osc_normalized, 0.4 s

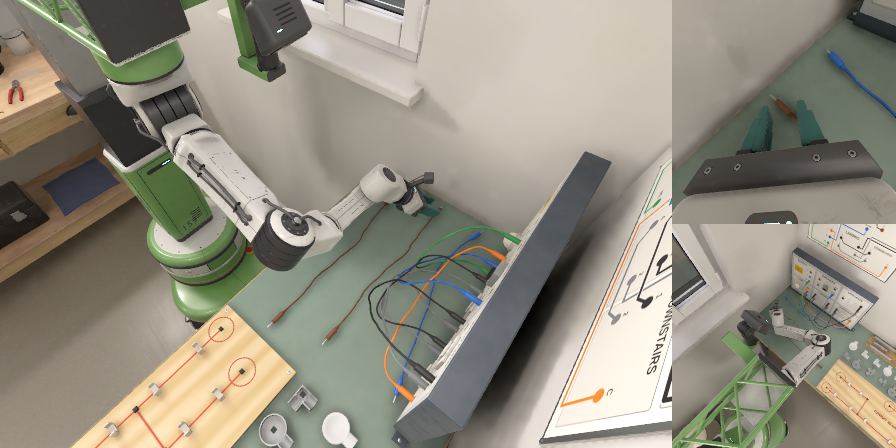R 793 421 903, 47 60 -64, 79 -62 0, 36. Base. Camera 994 -226 1691, -39 43 -81, 76 65 -2

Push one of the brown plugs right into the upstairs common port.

[0.089, 0.106, -0.133, -0.001, 0.000, 0.008, 0.24, 0.000, 0.000, 0.000]
